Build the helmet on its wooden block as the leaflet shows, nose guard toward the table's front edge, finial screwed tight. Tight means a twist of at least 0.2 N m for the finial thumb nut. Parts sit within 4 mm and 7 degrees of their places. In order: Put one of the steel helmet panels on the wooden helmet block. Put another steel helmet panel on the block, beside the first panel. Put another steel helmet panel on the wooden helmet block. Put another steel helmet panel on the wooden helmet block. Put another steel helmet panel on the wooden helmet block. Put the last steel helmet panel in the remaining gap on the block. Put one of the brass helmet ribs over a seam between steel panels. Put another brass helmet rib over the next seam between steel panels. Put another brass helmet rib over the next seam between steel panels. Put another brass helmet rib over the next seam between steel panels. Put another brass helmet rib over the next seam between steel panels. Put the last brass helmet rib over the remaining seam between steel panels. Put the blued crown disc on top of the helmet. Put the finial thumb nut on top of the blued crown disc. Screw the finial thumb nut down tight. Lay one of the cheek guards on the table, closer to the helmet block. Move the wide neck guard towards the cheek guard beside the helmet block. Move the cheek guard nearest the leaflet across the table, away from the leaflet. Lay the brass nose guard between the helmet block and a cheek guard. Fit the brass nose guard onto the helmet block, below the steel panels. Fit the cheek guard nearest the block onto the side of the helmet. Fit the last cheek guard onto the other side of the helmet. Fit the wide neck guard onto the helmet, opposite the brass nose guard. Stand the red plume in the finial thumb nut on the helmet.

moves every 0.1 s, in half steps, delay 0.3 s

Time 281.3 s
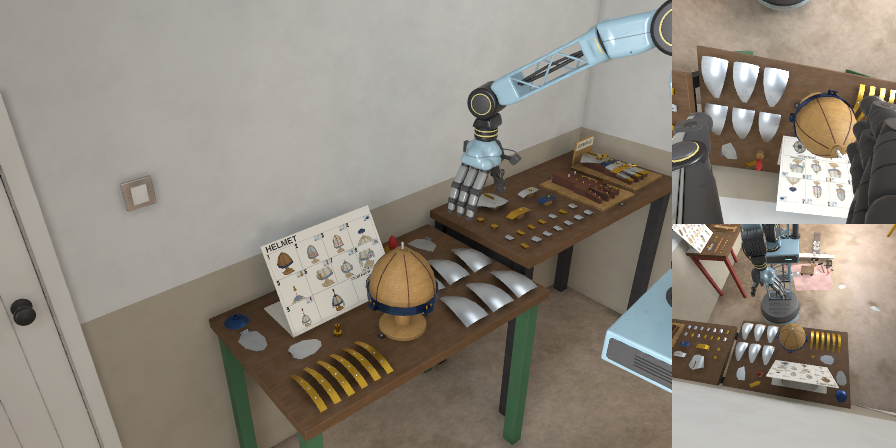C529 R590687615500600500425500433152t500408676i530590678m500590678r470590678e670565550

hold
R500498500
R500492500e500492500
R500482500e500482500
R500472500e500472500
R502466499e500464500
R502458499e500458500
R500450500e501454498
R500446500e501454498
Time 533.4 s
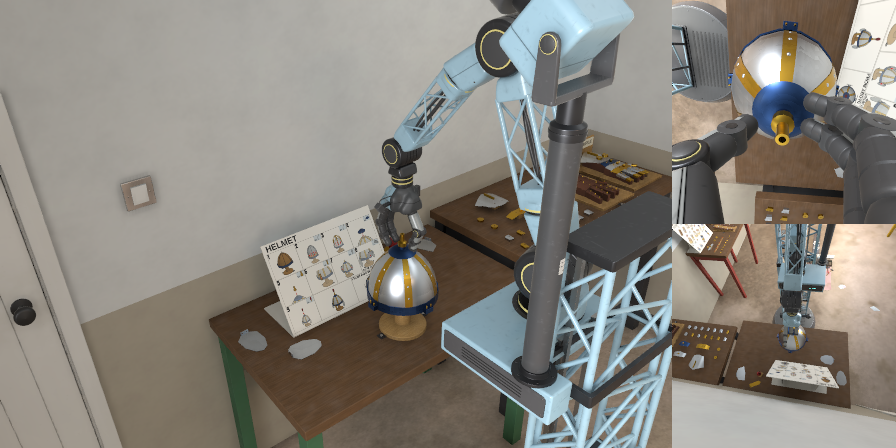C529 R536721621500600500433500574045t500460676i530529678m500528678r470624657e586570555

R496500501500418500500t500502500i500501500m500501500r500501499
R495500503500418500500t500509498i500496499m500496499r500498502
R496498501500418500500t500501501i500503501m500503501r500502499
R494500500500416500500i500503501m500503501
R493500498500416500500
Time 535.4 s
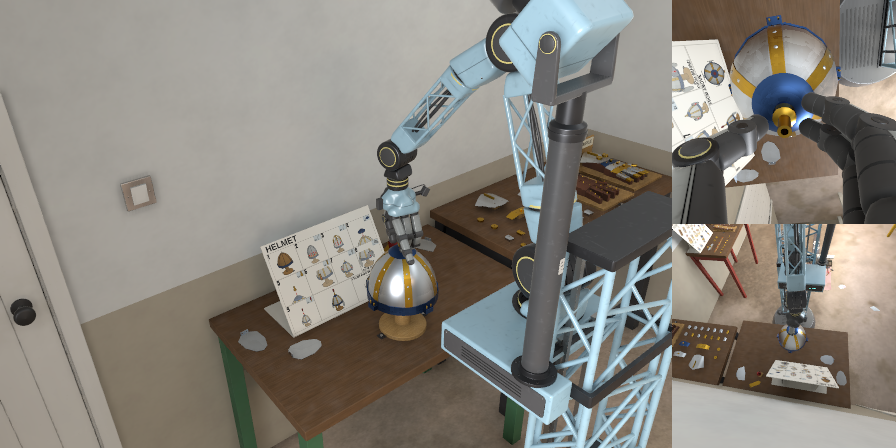C529 R533721618500600500541500409034t500470676i530527678m500527678r470625657e592570561

hold
hold
hold
R502498499t500502500i500498500m500498500
Rt500505500i500495500m500495500
R500498500i500495500
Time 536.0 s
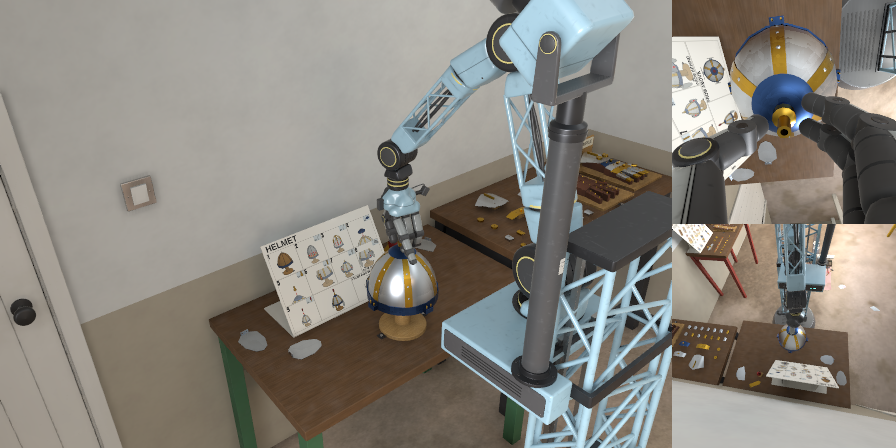C529 R533721618500600500542500409034t500470676i530527678m500527678r470625657e593570561

Rt500505500i500495500m500495500
Rt500505500i500495500m500495500
Rt500505500i500495500m500495500
Rt500505500i500495500m500495500
Rt500502500i500495500m500495500
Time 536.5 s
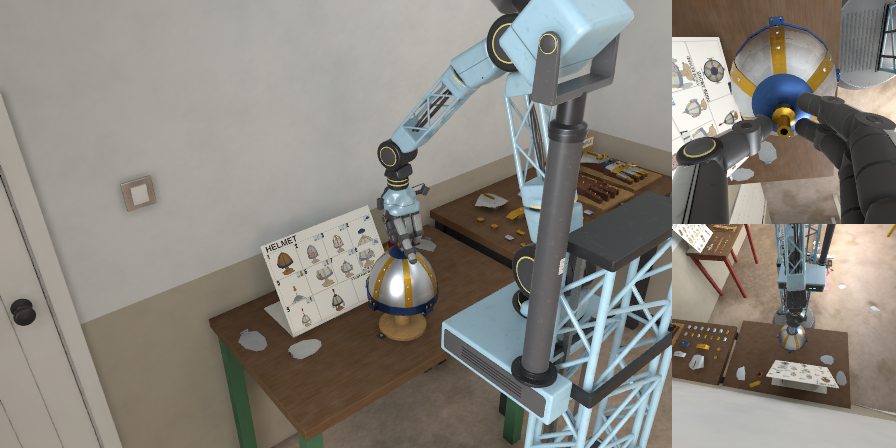C529 R533720618500600500542500409023t500475676i530522678m500522678r470625657e593570561

Rt500499500i500495500m500499500
Rt500499500i500495500
Ri500495500
Ri500495500
Rt500506498i500496498m500495498
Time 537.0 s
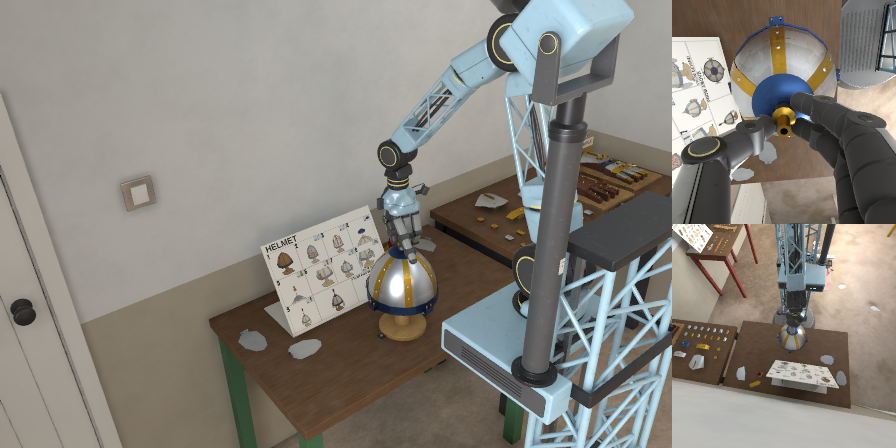C529 R533720618500600500542500409017t500478676i530514678m500518679r470625657e593570561

Rt500517493i500489494m500487495r500496503
R500500500t500526488i500481491m500479492r500493506
Rt500526488i500481491m500479491r500492507
Rt500520492i500486494m500484494r500492506
Rt500519492i500488495r500492506
R500498500500504500500r500492506
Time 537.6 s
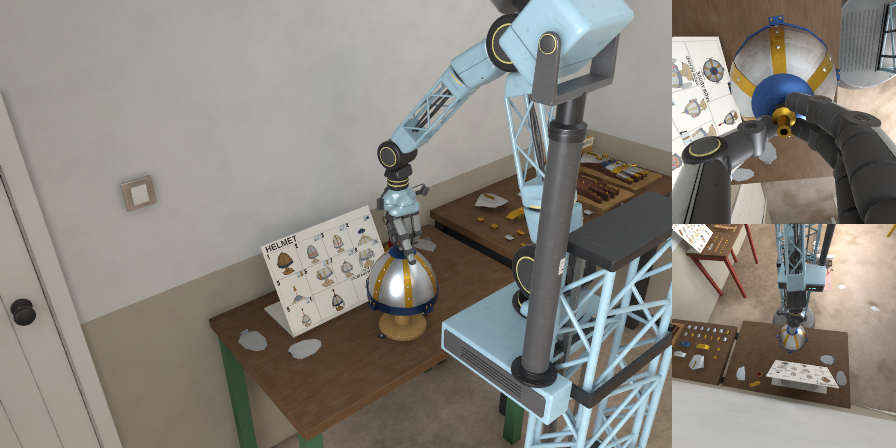C529 R533721618500600500542500409012t500481675i530509677m500516677r470620661e593570561

R501498502500522500500r500492505
R499498504500546500500i500487494r500492505
R500498506502568499500r500496503
R500498508502584499500t500522490i500485493m500483493r500495503
R502498508502590499500t500526488i500482491m500479491r500496502
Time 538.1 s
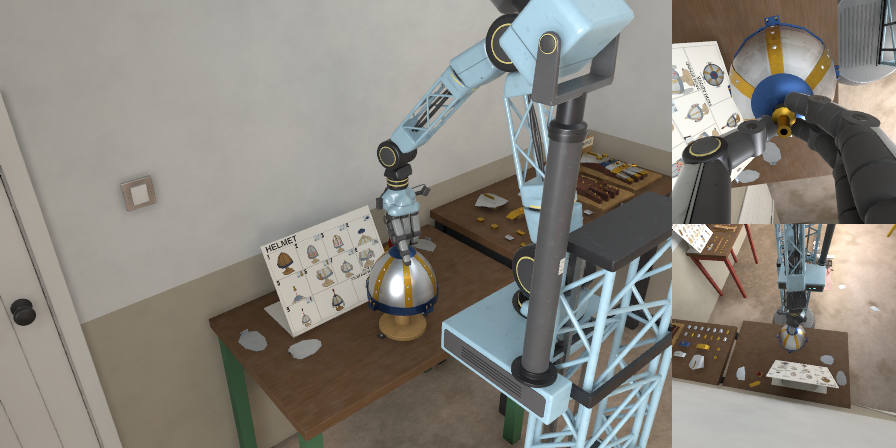C529 R533721618500600500533499406012t500481675i530509677m500516678r470608670e592570561

R502498508500592500500t500527487i500481491r500501499
R504498507500592500500
R506498507502592499500m500479491
R507498504502592499500
R507498504502592499500
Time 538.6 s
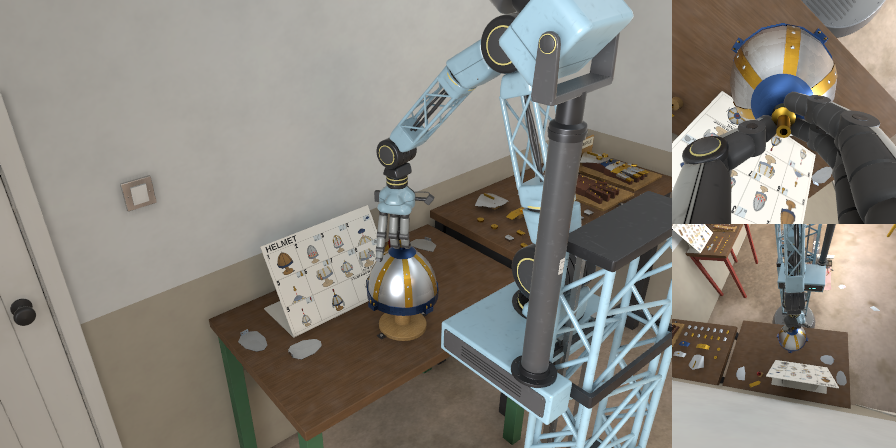C529 R533721621500600499460499409011t500481675i530509677m500515677r470599675e590571560

R509498502500592500500
R509498502499592498500
R508498500499592498500
R508498498501594498500
R509498496501594498500e491498482
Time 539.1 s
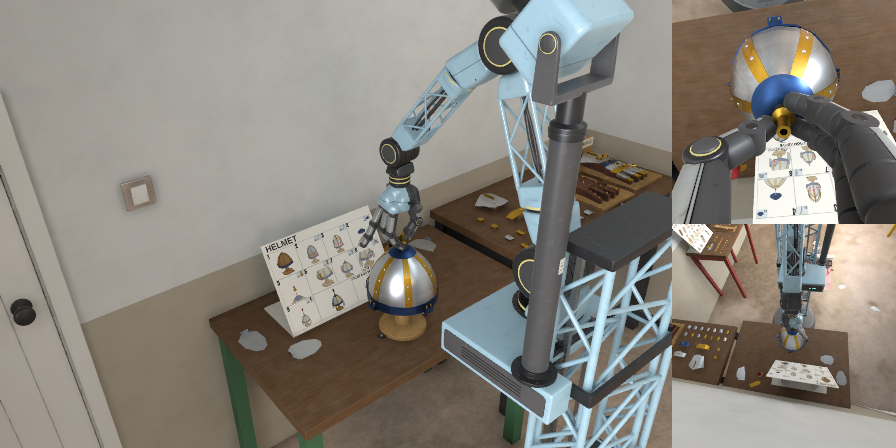C529 R535721622499600500406499467011t500481675i530508677m500515677r470603674e588571559

R507498494501592498500e489498482
R507498494500592500500e492498484
R506498492500592500500e495498487
R504498491499590498500
R504498491499588498500
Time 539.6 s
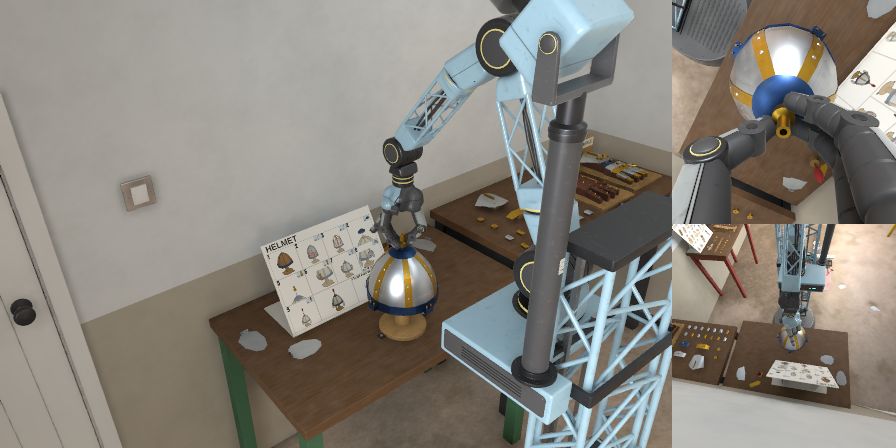C529 R537721622500600500412500547011t500481675i530508677m500515677r470603674e586570556

R501498489499588498500
R499498490499590498500
R499498490499590498500
R497498490500588500500
R496498491500588500500
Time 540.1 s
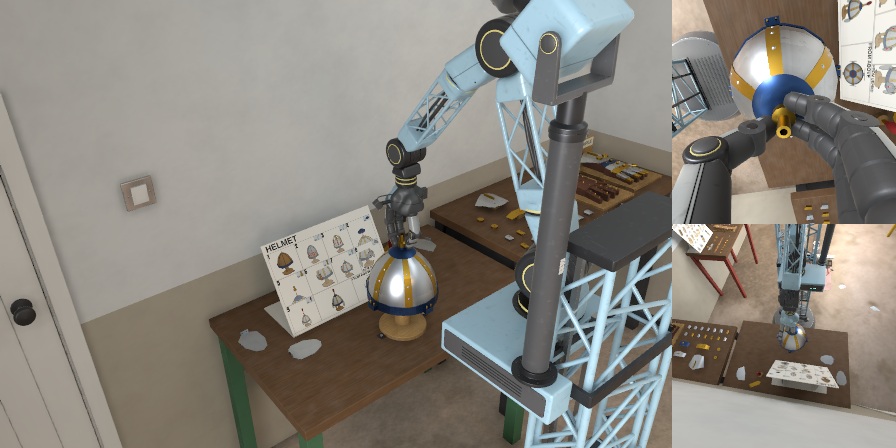C529 R539721621500600500472500596011t500481675i530508677m500515677r470603674e585570553

R494498491498590501500
R494498491498590501500
R492498494500590500500
R492498494499590498500i500483492m500478490
R491498496499580498500
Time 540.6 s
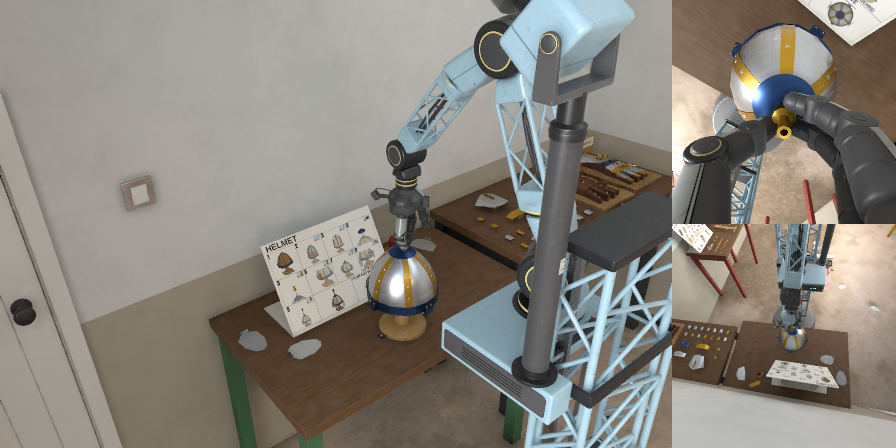C529 R539721618500600500549500587010t500482675i530508677m500515677r470603674e584570550

R491498498498564501500
R494498502500540500500
R497498503500518500500
hold
hold
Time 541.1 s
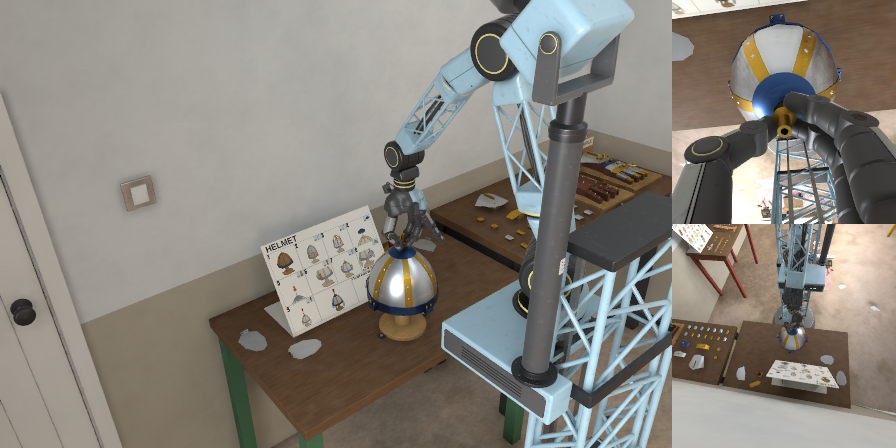C529 R537721616500600500592500540008t500483675i530508677m500514677r470603674e582570548

Rt500516493i500488495m500485494r500504498
Rt500504499i500497499m500496499r500501499
Rt500499500i500501500m500501500r500499500
Rr500499501
Rt500500499r500496502
Ri500502500m500500499r500497502
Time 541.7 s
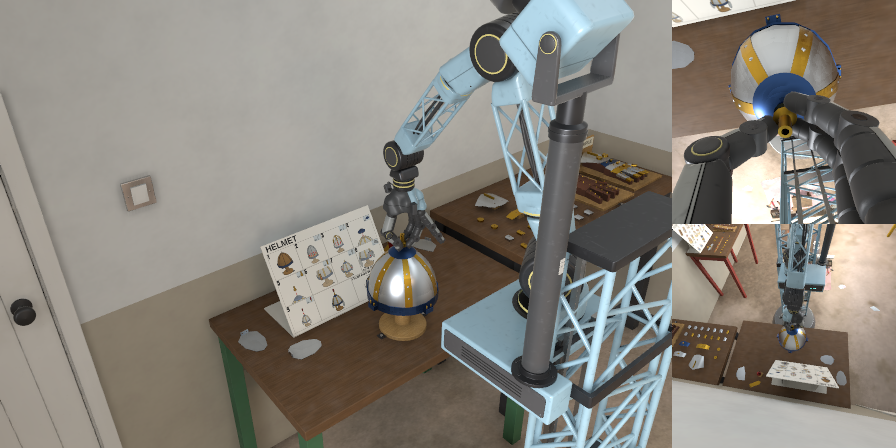C529 R537721617500600500593500537010t500482675i530509677m500516678r470604673e581570548

Rt500497499i500506500m500502499r500503499
Rt500493500i500515501m500507500r500513492
Rt500487500i500522500m500512500
Ri500515500m500509500r500515489
Rt500495500i500506500m500504500
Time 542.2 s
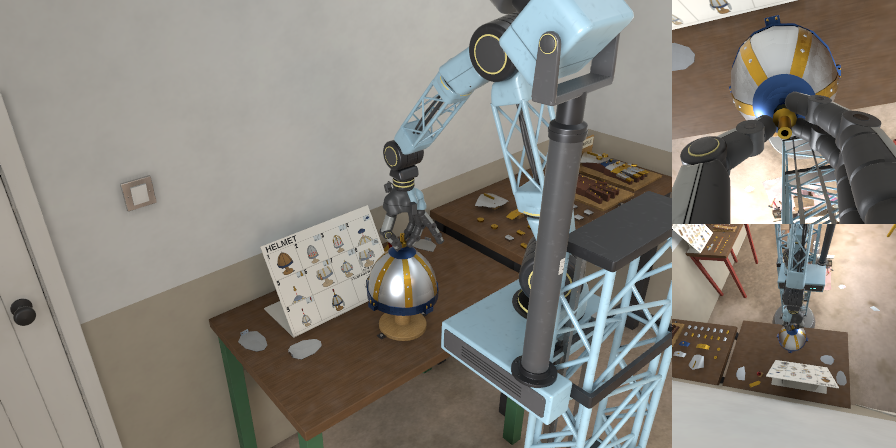C529 R537721617500600500593500536016t500479675i530511677m500519678r470601674e581570548

Rt500500501r500506495
Rt500502500r500505495
Rr500505495
hold
Rt500501500r500504497
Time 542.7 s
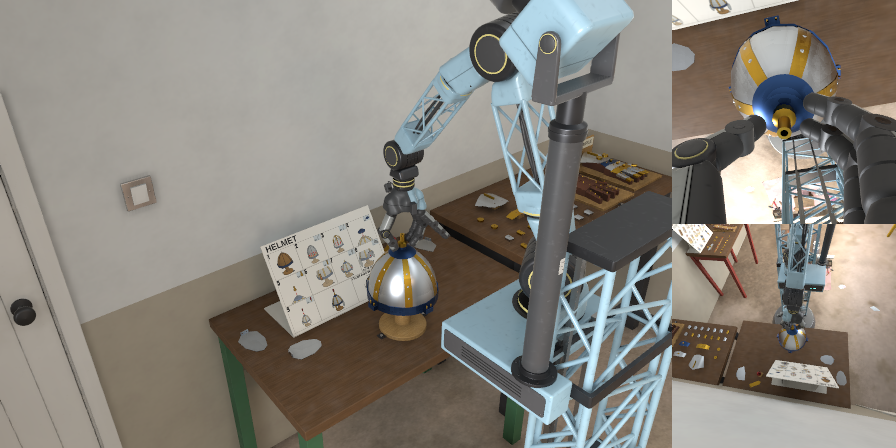C529 R537721617500600500593500536037t500468676i530528678m500528678r470619662e581570548

hold
hold
R502498499
Rt500501500i500499500m500499500
R502498499t500504500i500496500m500496500
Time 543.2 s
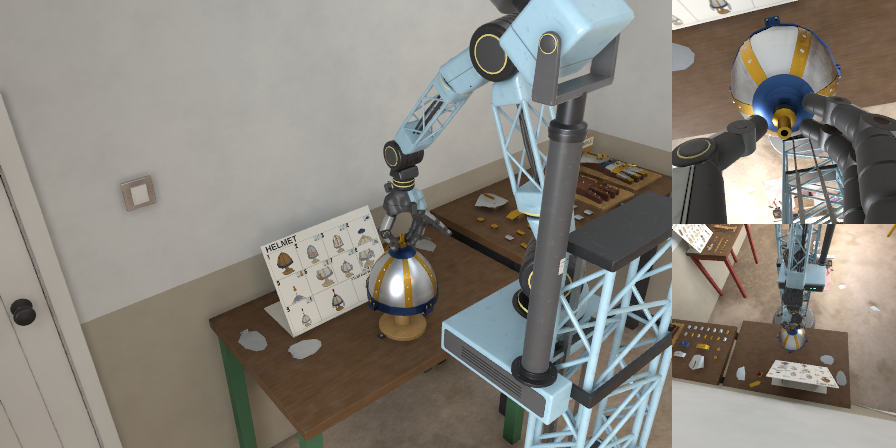C529 R537721617500600500593500536035t500470676i530528678m500528678r470625656e581570548

hold
Rt500504500i500496500m500496500
Rt500504500i500496500m500496500
Rt500504500i500496500m500496500
Rt500504500i500496500m500496500
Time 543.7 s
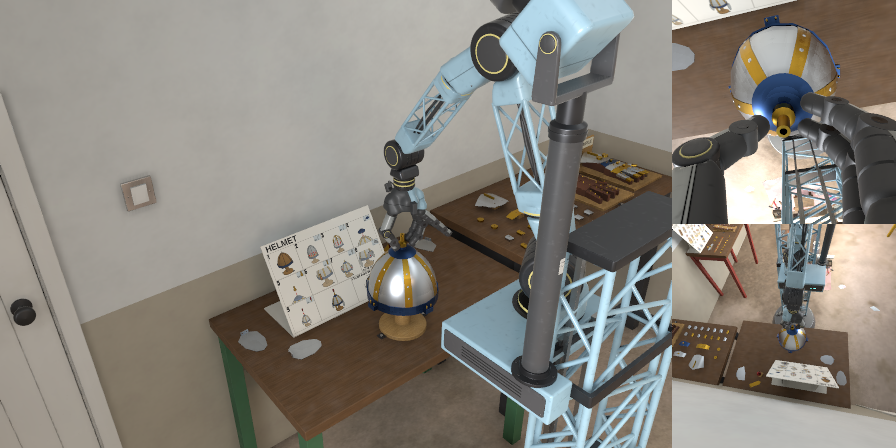C529 R537720617500600500593500536029t500473676i530525678m500525678r470625657e582570548

Rt500504500i500496500m500496500
Rt500504500i500496500m500496500
Rt500499500i500496500m500496500
Ri500496500m500496500
Ri500496500m500501500
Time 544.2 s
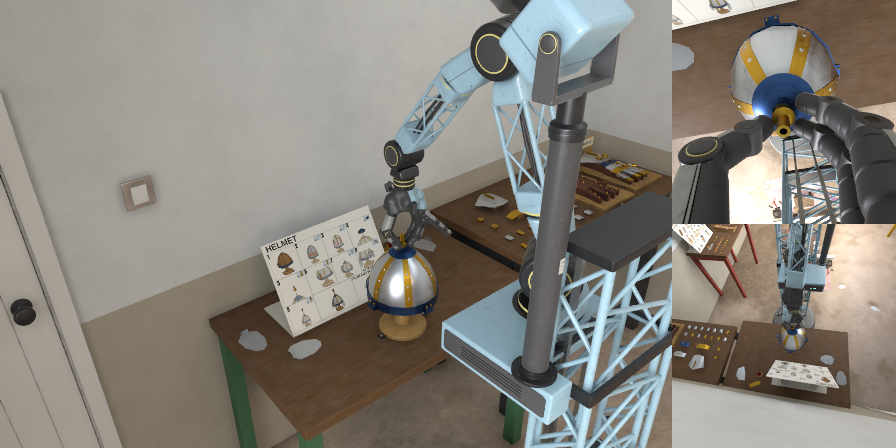C529 R537720617500600500593500536019t500477676i530520678m500520678r470625657e582570548

Ri500496500m500501500
Ri500496500
Ri500496500
Ri500496500
Ri500495500
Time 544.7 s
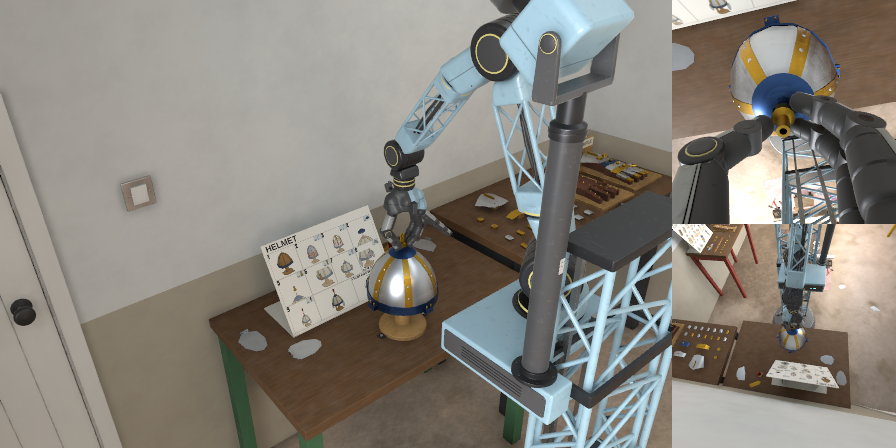C529 R537720617500600500593500536018t500477676i530514678m500518678r470625657e582570548

Rt500504499i500497499m500496499r500499501
Rt500512496i500492496m500491497r500496504
Rt500514495i500491495m500489496r500491508
Rt500515494i500489495m500488496r500491507
Rt500517493i500488494m500486495r500492506
R500498500500504500500t500519492i500486494m500484494r500492506
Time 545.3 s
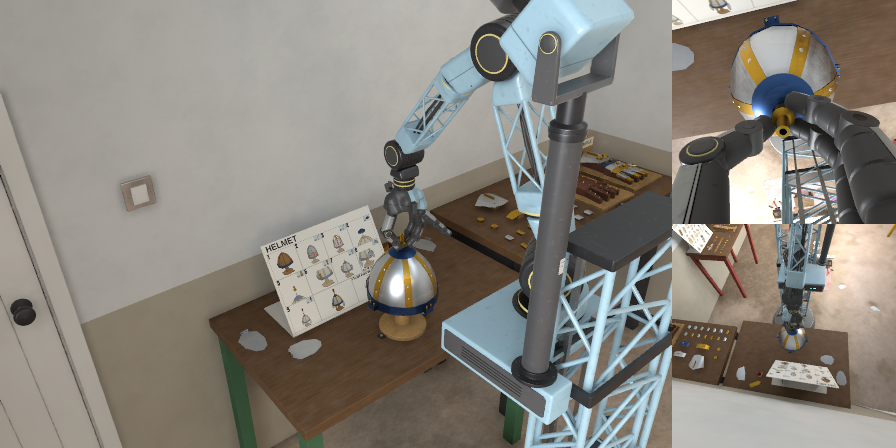C529 R537720617500600500593500536014t500479675i530509677m500516678r470623659e582570548

R498498501500524500500t500522490i500484492m500483492r500492505
R496498499500546500500t500524488i500482491m500481491r500492505
R494496500500566500500t500525488i500482491m500479491r500493505
R494496500500576500500t500522490i500485493m500481492r500492505
R494496502502572499500t500524488i500484492m500479491r500494503
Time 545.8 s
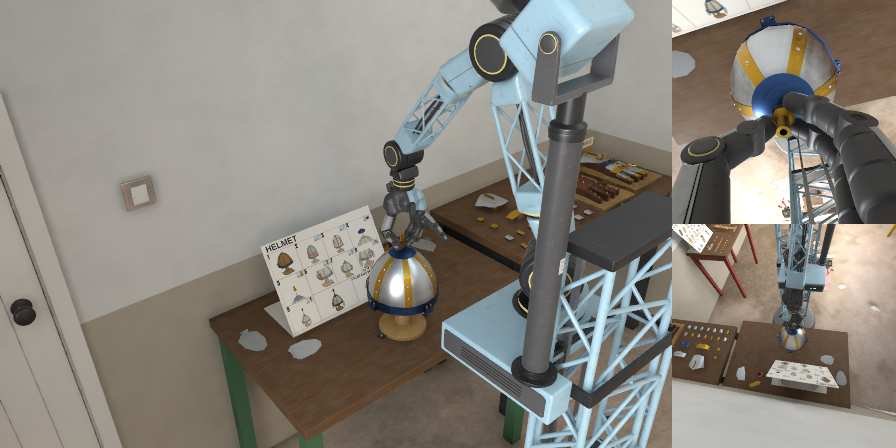C529 R537721617500600500597500525011t500481675i530507677m500515677r470609669e581570548

R496496501502558499500t500525488i500487493m500478490r500500499
R498494501501536502500i500490494r500500499
R502494499i500491495r500497501
Ri500492495m500476489r500494503
R503496497502502499500r500493503
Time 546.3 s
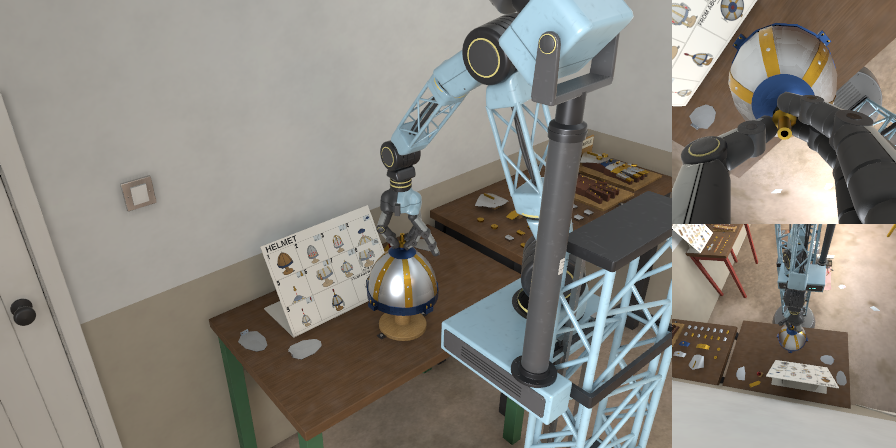C529 R535721617501600500595499470011t500481674i530501675m500516677r470602673e578571546

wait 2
Rt500519492i500495497m500481492
Rt500506498i500498499m500493498r500501500
Rt500499500i500501500m500500501
Rm500501500
Rt500500499i500501500
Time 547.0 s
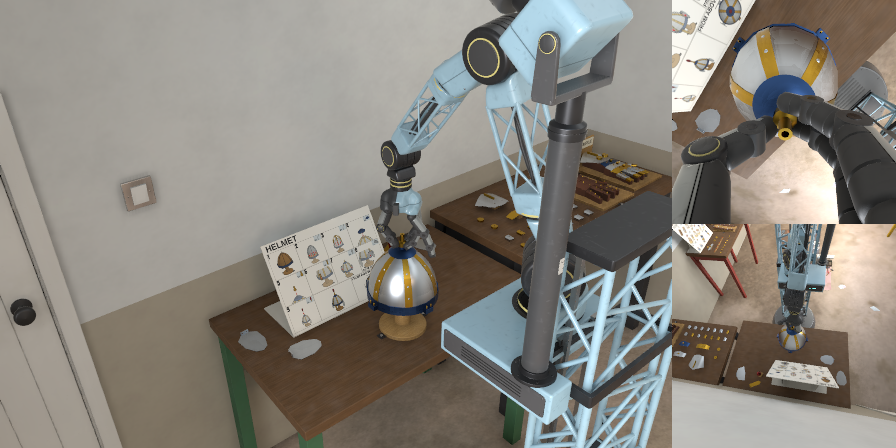C529 R535721617500600500595500467012t500481674i530501675m500517678r470594676e578571546

Rt500500499i500502500m500500499
Rt500499499i500505500m500502499
Rt500494500i500514501m500507499r500510495
Rt500488500i500524502m500511499r500517491
Rt500488501i500529503m500509500r500520488
Rt500494501i500524502m500504501r500515490
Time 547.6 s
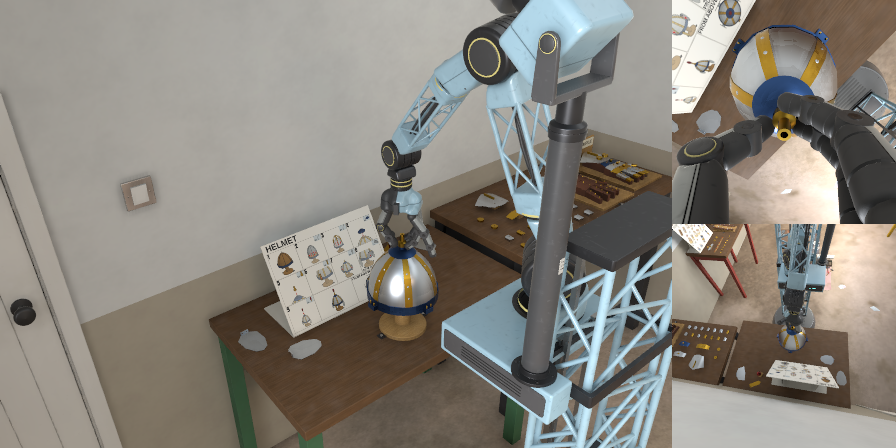C529 R535721617500600500594500466019t500477675i530502674m500520678r470596676e578570546

Rt500499501i500508502m500500501r500511492
Rt500502500i500499501r500509493
Rt500503500
Rt500503500r500504496
Ri500498500
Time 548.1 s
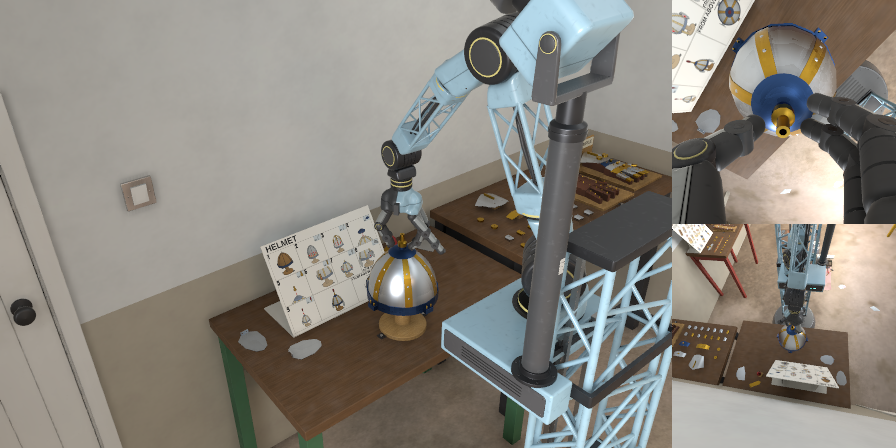C529 R535720617500600500594500467038t500467676i530532678m500528678r470620661e578570546

Ri500499500
hold
hold
R500482500
R500466500
R502454499
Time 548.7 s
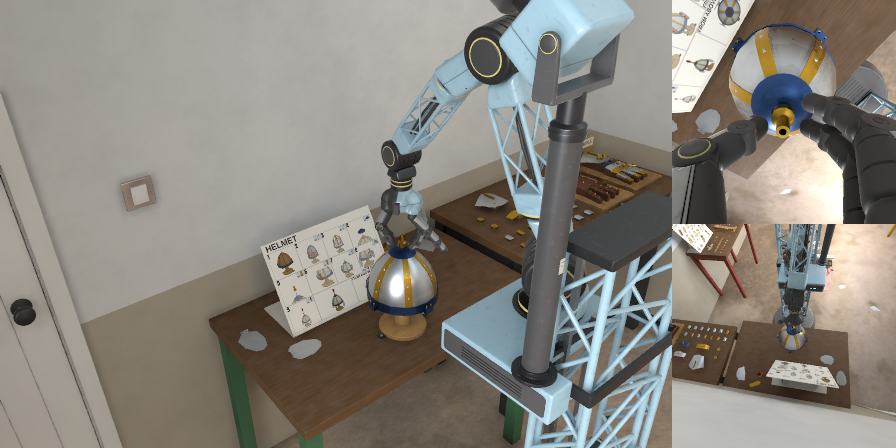C529 R535720617500600500594500467034t500470676i530528678m500528678r470624657e578570546

R500454500
R500460500
R500468500
R500480500
hold
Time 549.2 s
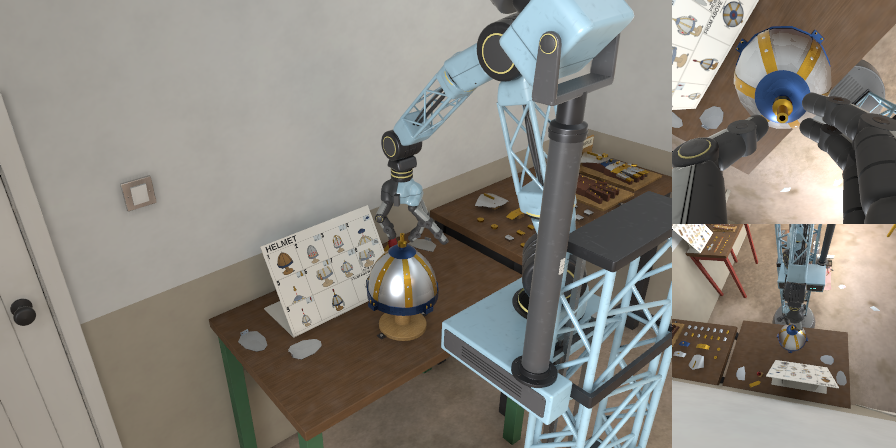C529 R535712617500600500594500467034t500470676i530528678m500528678r470625657e585568543

hold
hold
Rt500497501i500505502m500503501
Rt500482506i500523505m500518505
Rt500459506i500554501m500539505
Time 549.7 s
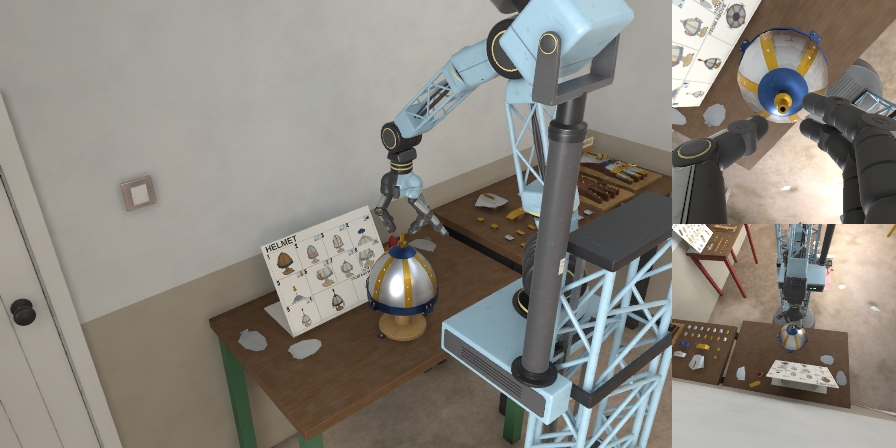C529 R535708617500600500594500467034t500470676i530528678m500528678r470625657e588567542

Rt500445501i500581484m500548501
Rt500452495i500566481m500545495
Rt500469493m500529494
Ri500516489
Ri500512491
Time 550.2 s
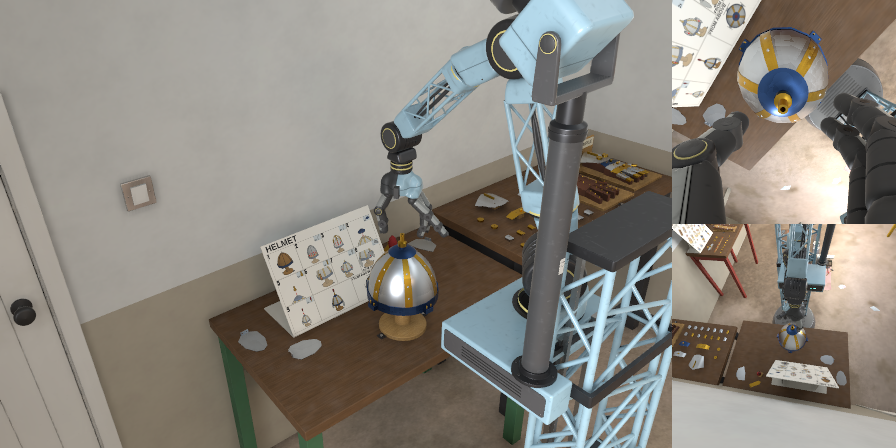C529 R535708617500600500594500467101t500438683i530578681m500562684r470625657e588568542

hold
R496502499t500502499m500497500
R486506495499498498500t500506500m500493500
R479508491499496496500t500509500m500490500
R477510490499496496500t500510500m500489500
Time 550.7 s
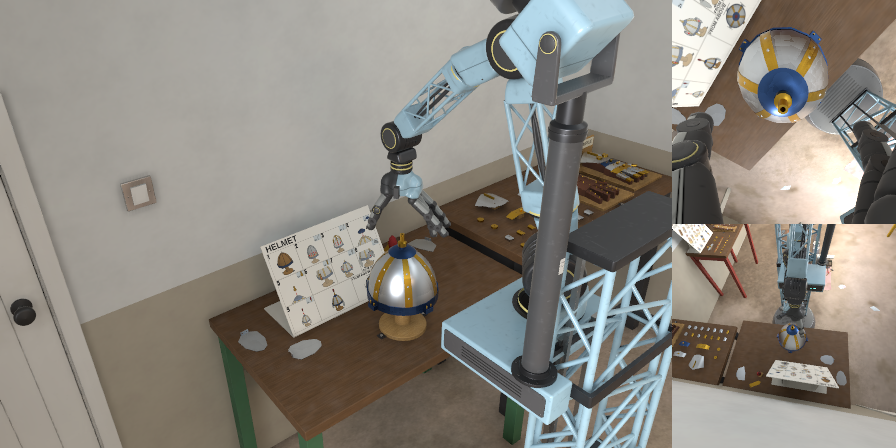C529 R535708617500600500594500467152t500408676i530623659m500590678r470625657e588568542

R474514488499496496500t500510499m500490499
R465520484499494496500t500508499m500490499
R454524481499492496500t500507500m500490500
R449526480498492494500t500506500m500489500e446516498
R451526480498492494500t500507500m500489500e443518496
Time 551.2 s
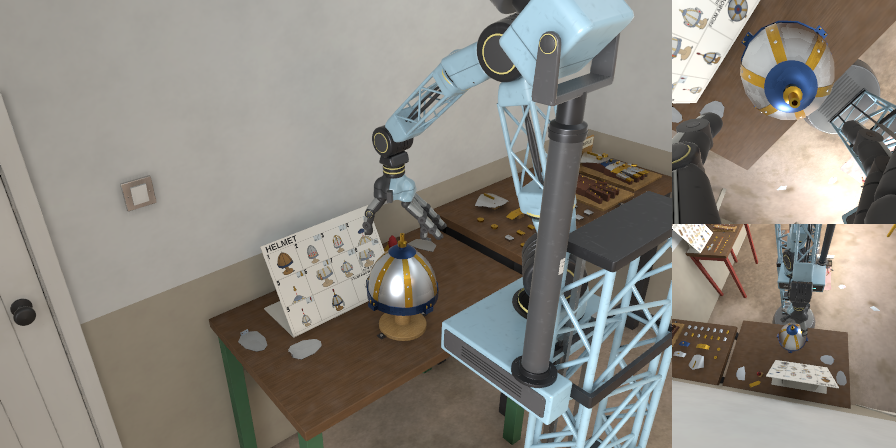C529 R531710614503600499595497469133t500420676i530624657m500576678r470625657e583569542

R451528480499490496500t500508499m500488500
R451528480499490496500t500508499m500488500
R454528481499492496500t500508499m500488500
R452528482499492496500t500508500m500488498
R454530481499490496500t500509500m500488492
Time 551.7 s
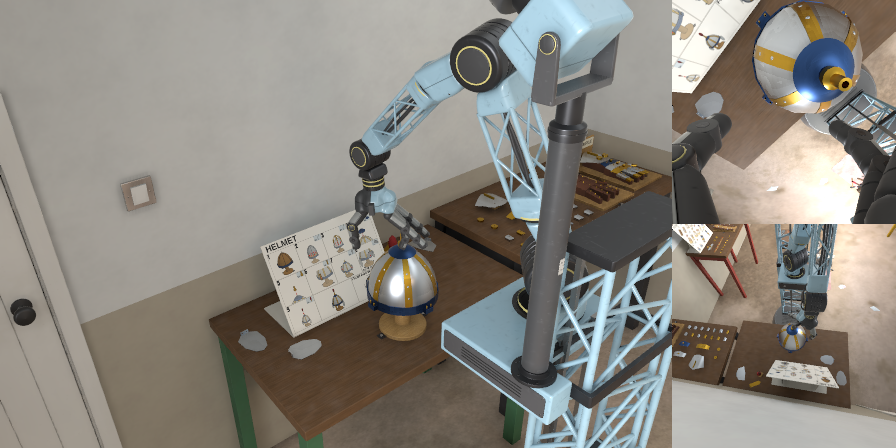C529 R518717610508600499597492477107t500430676i530624657m500560678r470625657e570573543

R454530483501490496500t500510500m500489487
R454532483499490498500t500510500m500490485
R454532481499490498500t500510500m500490489
R454532483499490498500t500510496m500490495
R454534483499490498500t500511491m500490499
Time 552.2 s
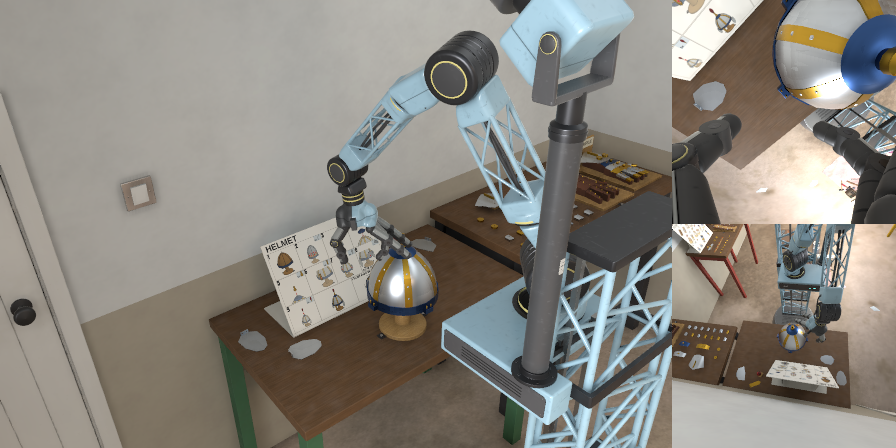C529 R506724605512599499598488485076t500442676i530624657m500540671r470625657e557578543

R454534483499490498500t500511486m500489500
R457536486499490498500t500511485m500495499
R459538486500490500500t500510490m500494500
R459540486500490500500t500508495m500497500
R460538488499490502500t500507499m500497500
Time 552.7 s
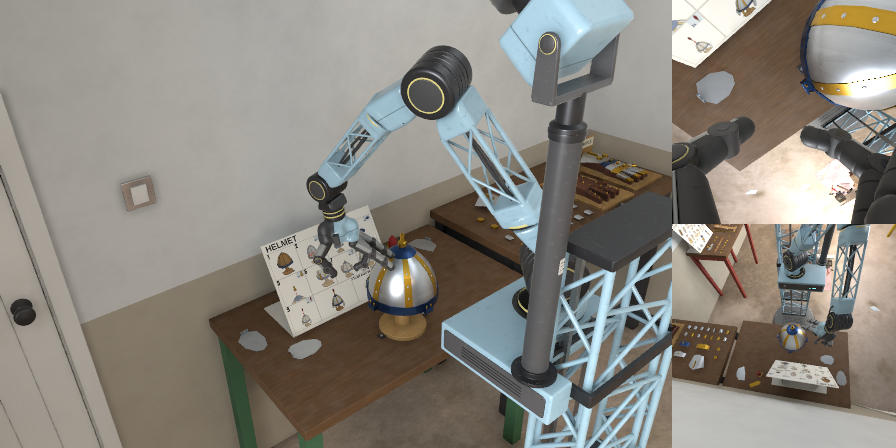C529 R494733601515599500599485494044t500458668i530624657m500525661r470625657e545585543

R460540490499488502500t500506501
R463542491499488502500t500506501
R463542491501488502500t500506500
R463544491501488502500t500505500
R463544493499488502500t500500499
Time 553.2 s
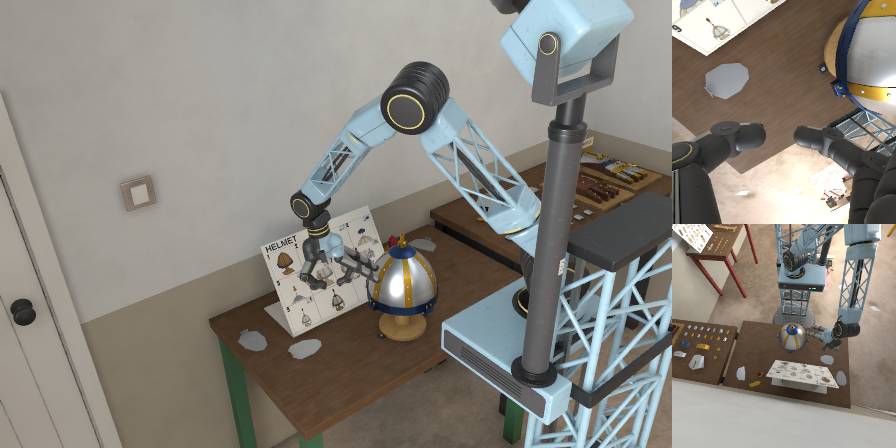C529 R483743597515599500599485503026t500471658i530624657m500520660r470625657e534593543

R465546495499488502500t500501499i500498501m500496498r500498502
R465546495499488504500t500501500i500500499m500499500r500501500
R467546492499488504500t500501500i500501499m500499500r500501500
R467546494499488504500t500503499i500499502m500497499r500497502
R467546494499488504500t500502500i500501500m500502500r500499500
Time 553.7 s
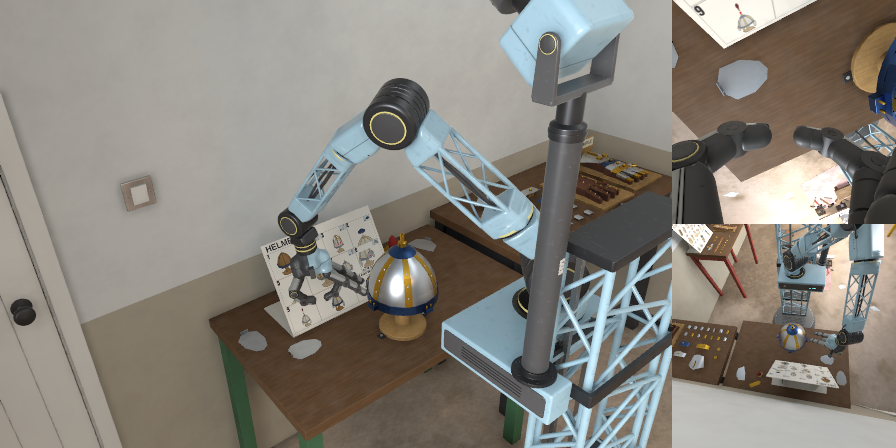C529 R474755596515599501598485514021t500475658i530624658m500519660r470624657e525601545

R466546497500488506500r500501499
R466546497499488504500i500501499m500503501
R466546497499488504500
R465546495499488504500
R467548494500488506500i500502498
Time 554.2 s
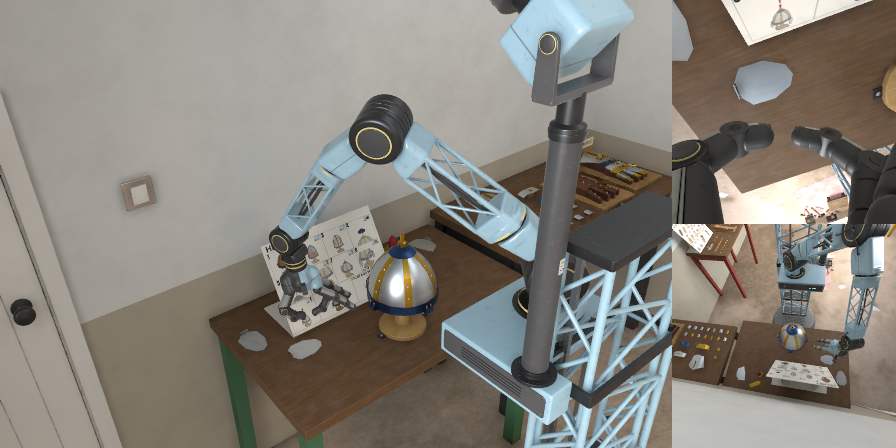C529 R465767594512599502596488525018t500478658i530624657m500518659r470623658e517610548

R467546494500486506500
R468548496499488504500
R465546495499488504500
R470544495500488506500
R474538496500490506500
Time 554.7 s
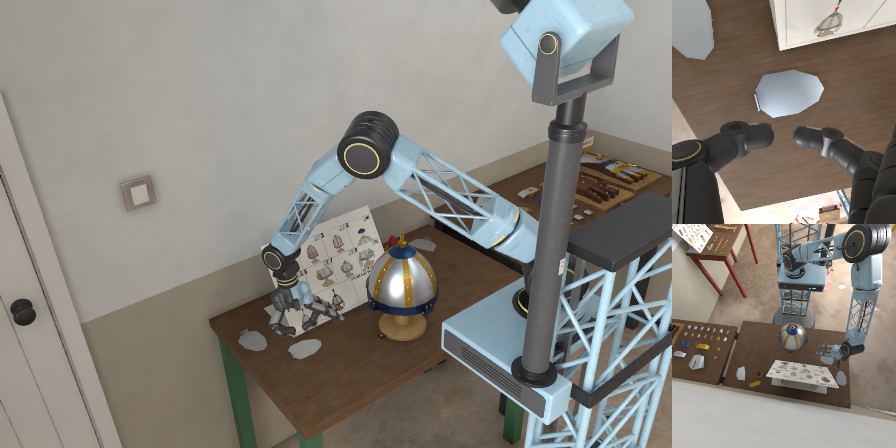C529 R456779593508600502593491536018t500478658i530622659m500520660r470625657e511620551

R482526496499492504500
R489514497
hold
hold
hold
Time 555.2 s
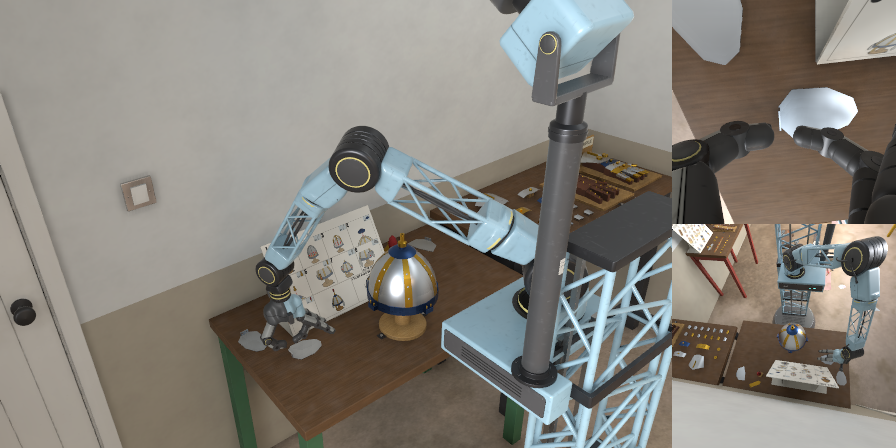C529 R449789592505600502589495545018t500478658i530622659m500520660r470625657e506628554

hold
R504514499500492500500
R505526497500486500500
R503532497500486500500
R501528498500492500500
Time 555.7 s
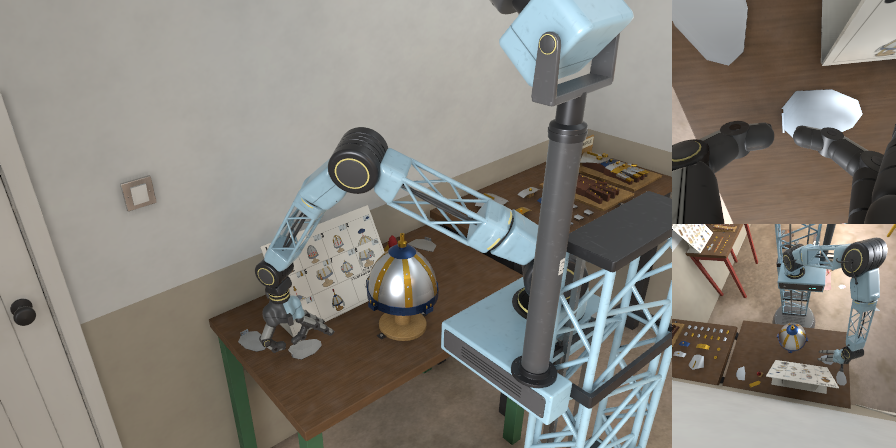C529 R448790592504600502589495545018t500478658i530622659m500520660r470625657e506629554

R502524499e495516512
R502522499
hold
hold
R500500500
